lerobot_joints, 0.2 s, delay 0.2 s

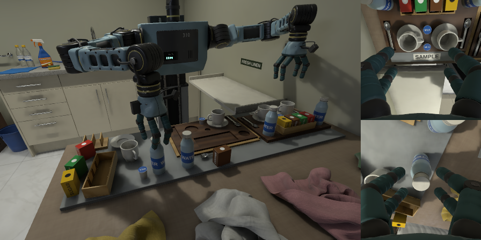R joints 83 42 -83 86 85 -93 25, 533 -207 138, 0 0 -100, 95 32 0, 45, tips 19 -31 132, 19 30 131, -19 30 131, -19 -30 131. L joints 122 87 -109 114 -84 101 -65, 390 398 222, 0 0 -100, -5 -100 0, 79, tips 19 48 131, 19 -47 132, -19 -48 131, -19 48 131. Torso joints 682. Base. Camera 984 -259 420, -86 25 -45, 30 95 -4
{"right_j1.pos": 83.3, "right_j2.pos": 41.9, "right_j3.pos": -82.5, "right_j4.pos": 86.3, "right_j5.pos": 84.6, "right_j6.pos": -92.6, "right_j7.pos": 25.1, "right_grip.pos": 40, "right_thumb_x.pos": 19.0, "right_thumb_y.pos": -30.5, "right_thumb_z.pos": 131.6, "right_index_x.pos": 18.6, "right_index_y.pos": 30.3, "right_index_z.pos": 131.2, "right_middle_x.pos": -18.6, "right_middle_y.pos": 30.3, "right_middle_z.pos": 131.1, "right_ring_x.pos": -18.6, "right_ring_y.pos": -29.8, "right_ring_z.pos": 130.9, "left_j1.pos": 121.6, "left_j2.pos": 87.3, "left_j3.pos": -108.9, "left_j4.pos": 114.4, "left_j5.pos": -83.7, "left_j6.pos": 100.7, "left_j7.pos": -65.3, "left_grip.pos": 71, "left_thumb_x.pos": 18.6, "left_thumb_y.pos": 48.2, "left_thumb_z.pos": 131.2, "left_index_x.pos": 18.6, "left_index_y.pos": -47.4, "left_index_z.pos": 131.6, "left_middle_x.pos": -18.6, "left_middle_y.pos": -48.1, "left_middle_z.pos": 131.3, "left_ring_x.pos": -18.6, "left_ring_y.pos": 47.7, "left_ring_z.pos": 131.2, "t1.pos": 682.3, "forward.pos": 0.0, "left.pos": 0.0, "turn_left.pos": 0.0}

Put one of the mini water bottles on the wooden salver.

{"right_j1.pos": 79.0, "right_j2.pos": 41.6, "right_j3.pos": -83.9, "right_j4.pos": 85.5, "right_j5.pos": 81.6, "right_j6.pos": -88.0, "right_j7.pos": 24.8, "right_grip.pos": 40, "right_thumb_x.pos": 19.0, "right_thumb_y.pos": -30.5, "right_thumb_z.pos": 131.6, "right_index_x.pos": 18.6, "right_index_y.pos": 30.5, "right_index_z.pos": 130.9, "right_middle_x.pos": -18.6, "right_middle_y.pos": 30.4, "right_middle_z.pos": 130.7, "right_ring_x.pos": -18.6, "right_ring_y.pos": -30.5, "right_ring_z.pos": 130.7, "left_j1.pos": 121.6, "left_j2.pos": 87.3, "left_j3.pos": -108.9, "left_j4.pos": 114.4, "left_j5.pos": -83.7, "left_j6.pos": 100.7, "left_j7.pos": -65.3, "left_grip.pos": 71, "left_thumb_x.pos": 18.6, "left_thumb_y.pos": 48.2, "left_thumb_z.pos": 131.8, "left_index_x.pos": 18.6, "left_index_y.pos": -46.9, "left_index_z.pos": 131.4, "left_middle_x.pos": -18.6, "left_middle_y.pos": -48.4, "left_middle_z.pos": 131.3, "left_ring_x.pos": -18.6, "left_ring_y.pos": 48.4, "left_ring_z.pos": 131.2, "t1.pos": 682.4, "forward.pos": 0.0, "left.pos": 0.0, "turn_left.pos": 0.0}
